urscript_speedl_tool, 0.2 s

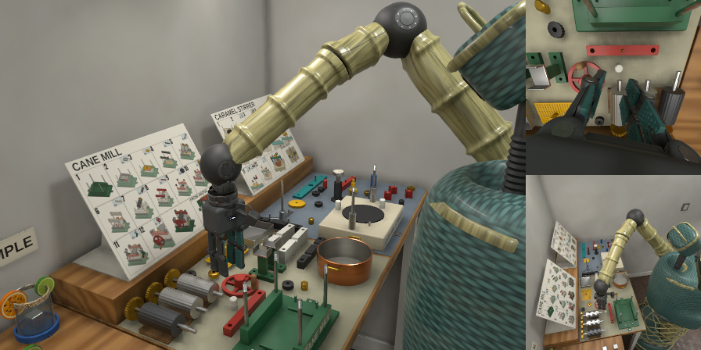R -94 519 865, 1 100 0, -72 0 -69, 34. Base. Camera 632, -1 34 94, 100 3 0

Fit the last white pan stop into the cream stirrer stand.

speedl(in_tool([0.004, 0.035, 0.149, 0.01, -0.01, 0.00]), a=5)
rq_move(177)
set_base([0.000, 0.000, 0.00])
